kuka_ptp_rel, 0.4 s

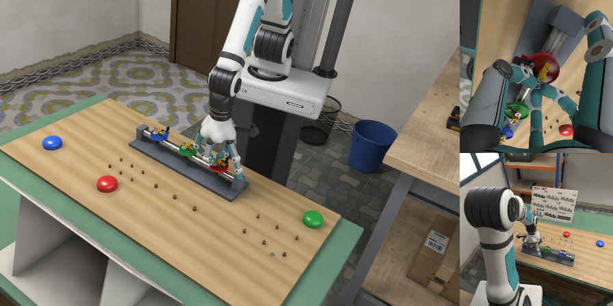R joints 3 17 126 0 37 39, 477 -22 86, 0 0 -100, 74 -67 0, 9, tips 0 -11 132, 94 -31 143, 8 11 133, -8 11 132, -102 -33 139. Torso joints 602. Base. Camera 1396 268 812, -78 -21 -58, -34 93 12

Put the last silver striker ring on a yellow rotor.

PTP_REL {A1 -0.03, A2 -0.46, A3 0.04, A4 0.00, A5 0.42, A6 0.04}
GRIP(13.5)
SET_thumb({thumb_x 0.0, thumb_y -1.6, thumb_z 0.0})
SET_index({index_x 13.0, index_y -3.8, index_z -9.5})
SET_little({little_x -8.0, little_y -2.4, little_z -7.1})
